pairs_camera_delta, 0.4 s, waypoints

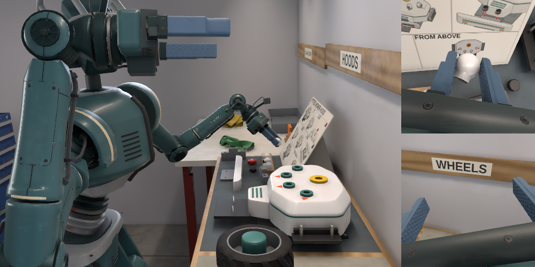R 17 -124 514, 100 -2 9, 9 -2 -100, 110. L 289 27 1465, 71 70 -11, -39 25 -89, 30. Base. Camera 550, -7 -97 -24

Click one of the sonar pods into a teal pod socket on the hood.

R: position x=+0 y=+0 z=+0 | L: position x=-2 y=+25 z=-146 rotation rx=+1.4 ry=+23.6 rz=+6.1 grip=-29 | base forward=+0 left=+0 turn_left=+0.0
